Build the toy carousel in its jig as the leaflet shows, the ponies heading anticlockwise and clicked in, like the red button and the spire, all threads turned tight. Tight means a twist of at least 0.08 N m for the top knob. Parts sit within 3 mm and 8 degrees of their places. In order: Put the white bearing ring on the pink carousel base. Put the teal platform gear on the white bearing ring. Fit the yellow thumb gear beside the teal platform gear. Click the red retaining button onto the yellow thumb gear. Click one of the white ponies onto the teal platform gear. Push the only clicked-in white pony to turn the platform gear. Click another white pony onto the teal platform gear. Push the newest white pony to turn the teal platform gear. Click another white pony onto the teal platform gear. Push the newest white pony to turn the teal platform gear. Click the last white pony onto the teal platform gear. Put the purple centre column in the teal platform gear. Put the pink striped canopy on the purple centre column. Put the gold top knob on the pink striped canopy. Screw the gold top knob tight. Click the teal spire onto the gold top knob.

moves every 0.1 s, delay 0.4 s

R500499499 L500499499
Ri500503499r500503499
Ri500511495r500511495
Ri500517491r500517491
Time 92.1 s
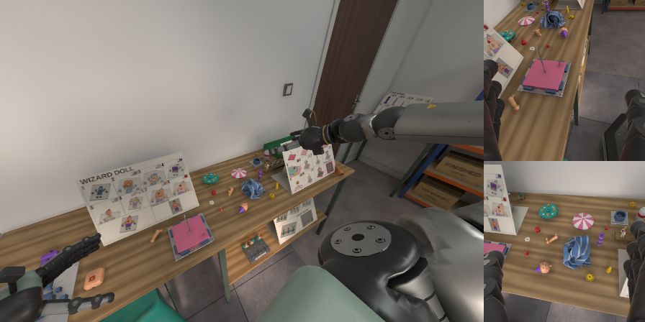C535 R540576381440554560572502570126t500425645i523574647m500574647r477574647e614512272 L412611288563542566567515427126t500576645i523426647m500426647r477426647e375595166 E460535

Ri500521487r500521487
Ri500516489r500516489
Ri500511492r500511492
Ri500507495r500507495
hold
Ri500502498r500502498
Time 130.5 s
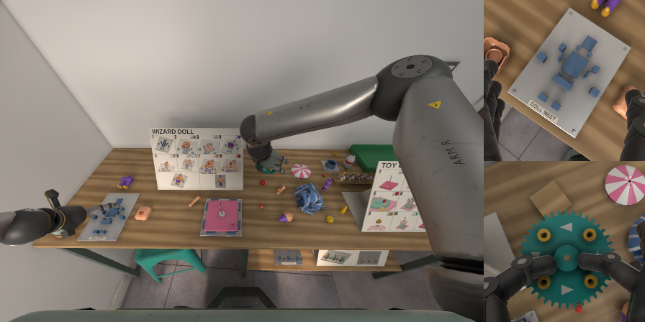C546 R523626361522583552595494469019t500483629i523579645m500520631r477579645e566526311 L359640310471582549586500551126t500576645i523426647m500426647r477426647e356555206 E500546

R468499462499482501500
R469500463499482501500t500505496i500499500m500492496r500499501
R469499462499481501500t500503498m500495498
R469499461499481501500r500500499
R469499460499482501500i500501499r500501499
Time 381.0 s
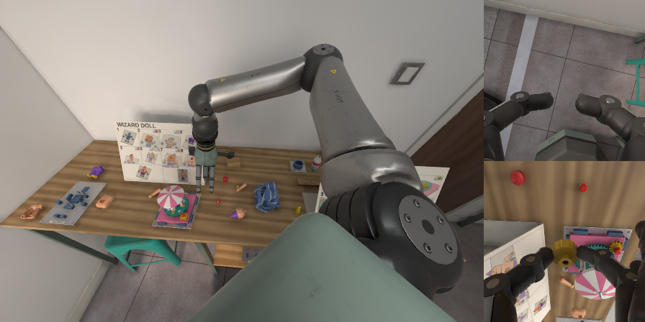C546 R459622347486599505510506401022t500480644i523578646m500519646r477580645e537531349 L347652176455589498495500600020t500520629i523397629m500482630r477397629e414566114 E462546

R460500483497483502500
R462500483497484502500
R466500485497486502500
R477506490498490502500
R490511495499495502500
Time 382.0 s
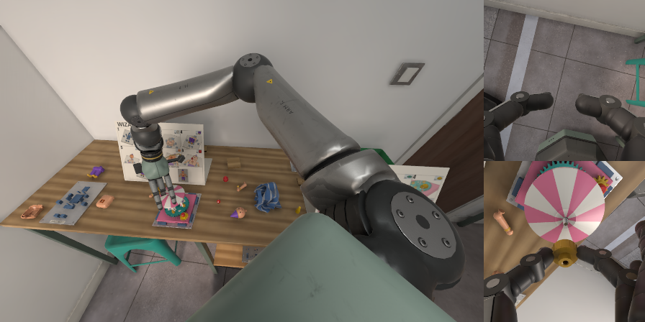C546 R423626331485598487558498419022t500480644i523578646m500519646r477580645e506535341 L348652176455589498495500600020t500520629i523397629m500482630r477397629e415566114 E462546

hold
R502500500
R503500500
hold
hold
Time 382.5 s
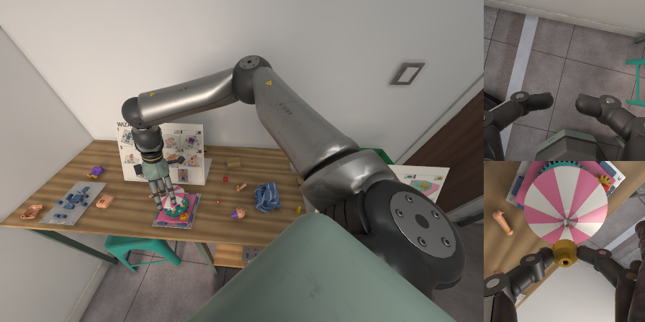C546 R422626331485598488558499419022t500480644i523578646m500519646r477580645e505535341 L348652176455589498495500600020t500520629i523397629m500482630r477397629e414566114 E462546

hold
R507500503
R513501505
R515503505
R511504503
R506503502
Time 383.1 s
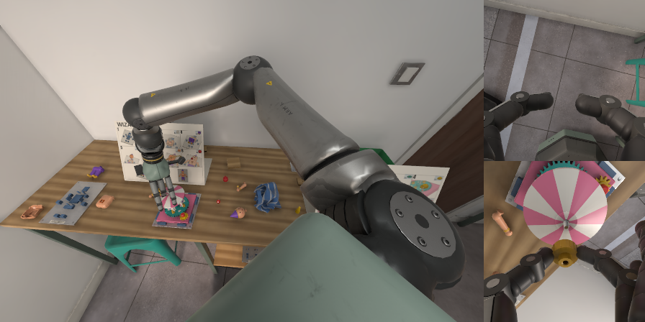C546 R423627331485598487558499419022t500480644i523578646m500519646r477580645e507535342 L348652176455589498495500600020t500520629i523397629m500482630r477397629e414566114 E462546

hold
hold
hold
hold
hold
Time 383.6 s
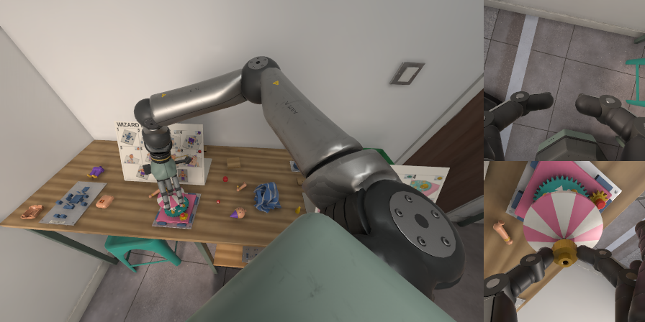C546 R427628333485598487558499419022t500480644i523578646m500519646r477580645e510536344 L347652176455589498495500600020t500520629i523397629m500482630r477397629e414566114 E462546

R502498500
hold
hold
hold
R502503501
R502506501
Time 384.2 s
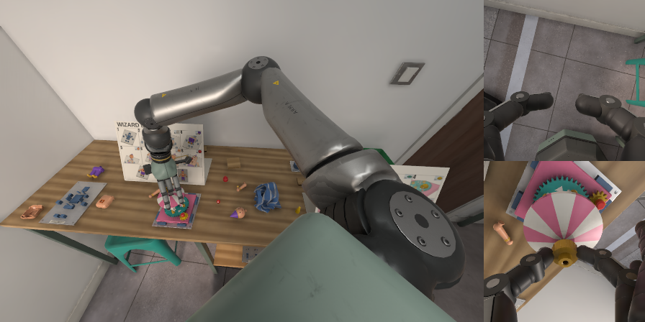C546 R428628333485598488558499419022t500480644i523578646m500519646r477580645e510536344 L348652176455589498495500600020t500520629i523397629m500482630r477397629e414566114 E462546

R502507501
R501506500
R501504500
hold
hold
R502501500t500508498i500500499m500485495r500499500
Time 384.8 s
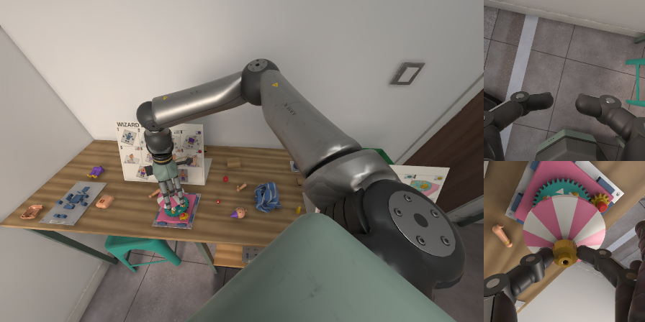C546 R428631333485598487558499419022t500480644i523578646m500520646r477580645e510537344 L348652176455589498495500600020t500520629i523397629m500482630r477397629e414566114 E462546

R502500500t500503500i500500499m500495499
R502499500501497499500t500499500i500501500m500501500r500501500
R502500500502493497500i500501500r500501500
R501500500504489496500
R500499499505486496500t500499500m500501500
R500498498506485495500t500497500m500503500
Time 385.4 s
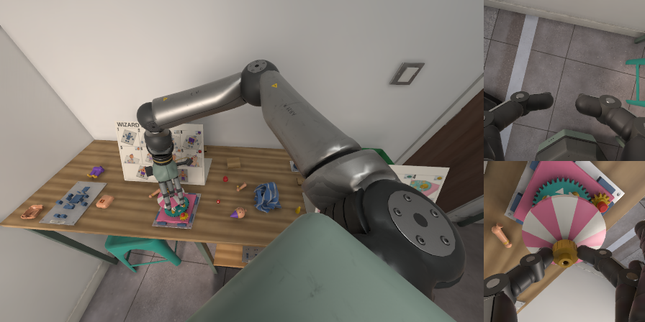C546 R428631334485598488560499420024t500480644i523578645m500521646r477579645e509537344 L347652176455589498495500600020t500520629i523397629m500482630r477397629e414566114 E462546

R501498498507485495500t500495500m500504500
R501498499506486496500m500503500
R501498499505484497500
R501499500503473499500t500498500i500512494m500501500r500511494
R501499500501459500500i500516490r500516490
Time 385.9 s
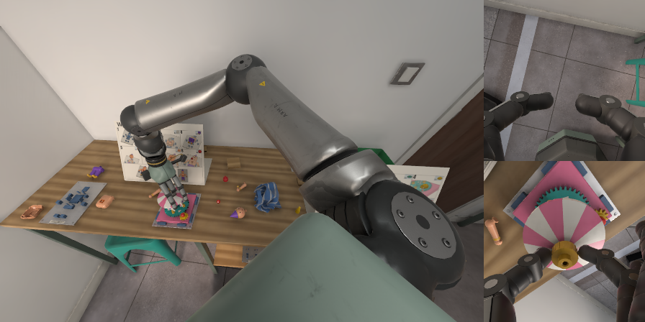C546 R428631333497600495578500437030t500476644i523578645m500524646r477580645e500533338 L348652176455589498495500600020t500520629i523397629m500482630r477397629e414566114 E462546

R502499500500453500500t500498500i500517489m500501500r500515490
R501500499500451501500r500511491
R501499500500451501500i500507494r500508493e495486491
R502499500500452501500r500506495e496490493
R501499500499451500500i500504497e498495496
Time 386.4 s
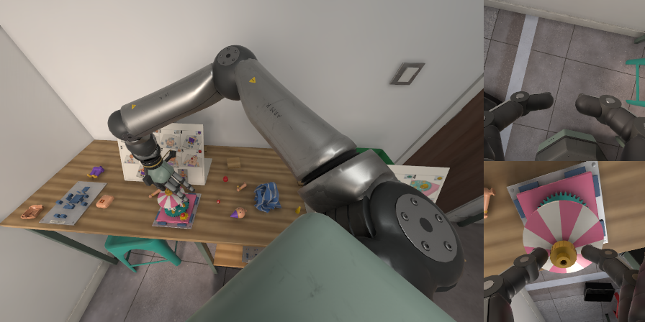C546 R428631333501600500600499493035t500473644i523592638m500526646r477593637e496528334 L348652176455589498495500600020t500520629i523397629m500482630r477397629e414566114 E462546

R501499500499451500500i500505496e498501499
R501499500500452501500i500504497e499501500
R502500500500455501500i500504497e499502500
R502499500500472500500i500504496
R501499500500490500500
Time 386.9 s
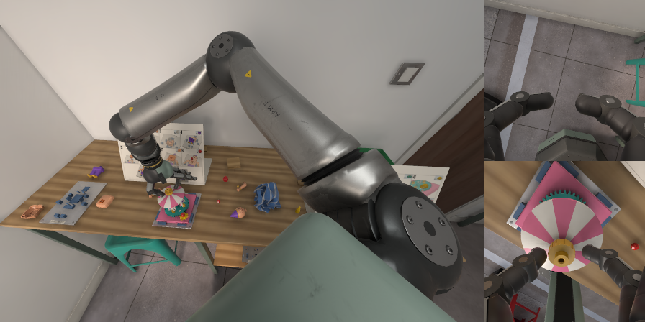C546 R427631334500600500565500576037t500472644i523597634m500526646r477602629e495524331 L348652176455589498495500600020t500520629i523397629m500482630r477397629e414566114 E462546

R501499500
Ri500503498
Rm500499500
Rt500504500i500503497m500495500
hold
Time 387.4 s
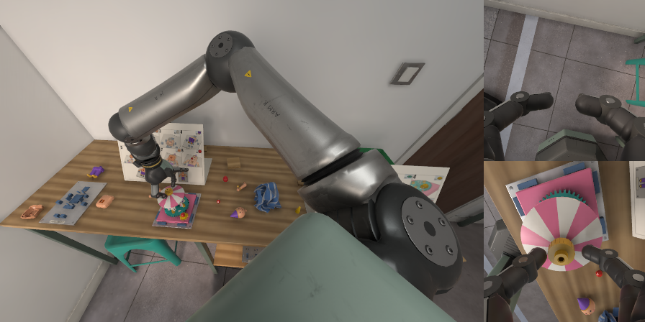C546 R427631334500600500527500596037t500472644i523599632m500526646r477602629e495523331 L348652176455589498495500600020t500520629i523397629m500482630r477397629e414566114 E462546

Rm500496500
Rt500499500m500495500
hold
Rm500496500
Rm500495500
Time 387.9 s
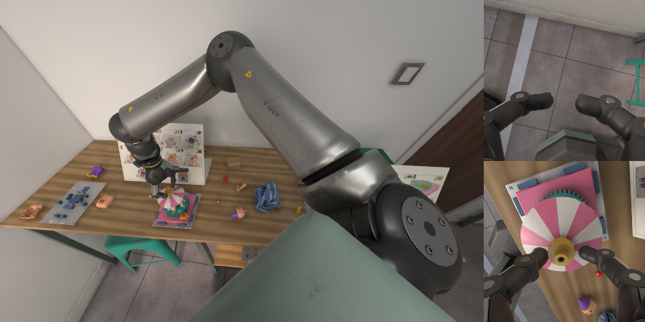C546 R427631333500600500527500596030t500474644i523602629m500522646r477602629e495523331 L348652176455589498495500600020t500520629i523397629m500482630r477397629e414566114 E462546

hold
Rm500499499
Rt500505499i500498502m500493497r500498502
Rt500507499i500494505m500490496r500494505
Rt500505499m500492497
Rt500505499i500494505r500494505
Ri500494505m500491497r500494505
Rt500505499i500493505r500494505
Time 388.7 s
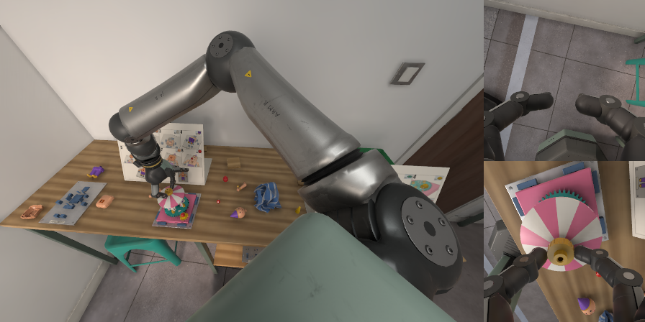C546 R428631334500600500527500596025t500474644i523602630m500516646r477602630e495523331 L348652176455589498495500600020t500520629i523397629m500482630r477397629e414566114 E462546

Rt500506499i500493505r500494504
R502499499500503500500i500493504m500490497
R502499499500522500500i500493504r500497502
R502500499500541500500t500507498i500494503m500488496r500496503
R502500499500550500500t500508498i500494503m500487496r500495503
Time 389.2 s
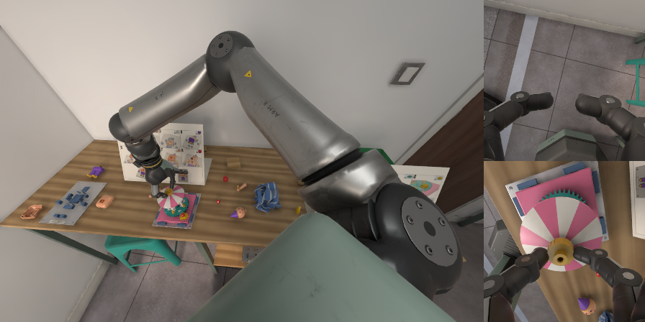C546 R428631334500600500527500596024t500475644i523592638m500516646r477592638e495523331 L348652176455589498495500600020t500520629i523397629m500482630r477397629e414566114 E462546

R502500498501551500500t500509497i500495503m500486494r500498501
R501500498501551500500t500510497i500495502m500484494r500501499
R501501499500551500500t500512496m500482492r500499500
R501501499500550499500m500481492
R501500499500551499500i500499500r500496502e499510502
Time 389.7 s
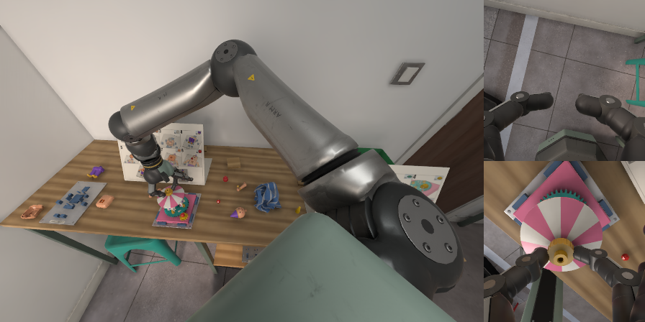C546 R428631333500600500578500563023t500475645i523582643m500515646r477585642e497529335 L348652176455589498495500600020t500520629i523397629m500482630r477397629e414566114 E462546

R501500499501552500500r500496502e498504500
R500500499501552500500e498501499
R500500500500552500500e496501498
R500500500500551500500r500497501e497503499
R500500500500551499500e497501498
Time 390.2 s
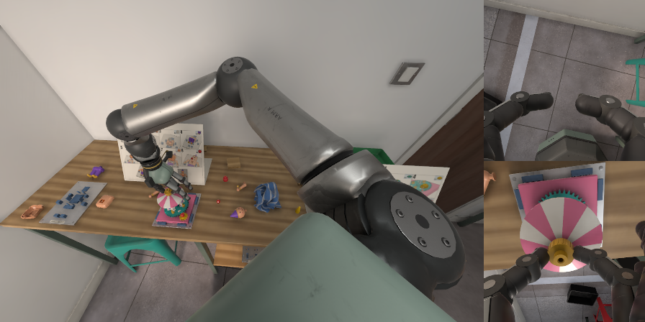C546 R428631332500600500596500471022t500476644i523578645m500515646r477583643e497535337 L348652176455589498495500600020t500520629i523397629m500482630r477397629e414566114 E462546

R500500500500551499500e497501498
R500500501501552500500e497500498
R500500501501552500500e497499498
R501500501500552500500e498500499
R501500502500552500500e498501499
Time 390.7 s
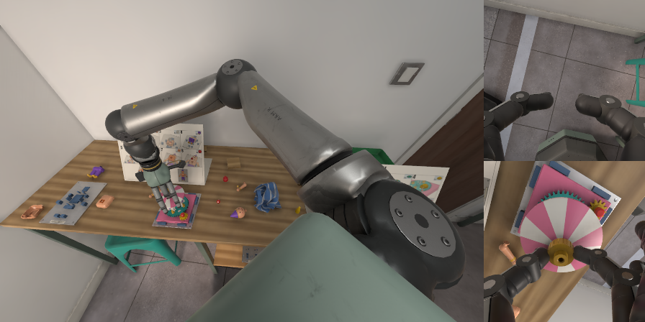C546 R427631332500600500530500405022t500476644i523577645m500515646r477579645e497535336 L347652176455589498495500600020t500520629i523397629m500482630r477397629e414566114 E462546

R501500502500551500500e498502499
R502500502500552500500e498501499
R502500502500552499500e498501499
R502500502500551499500e498501499
R503500501501551500500e499502500
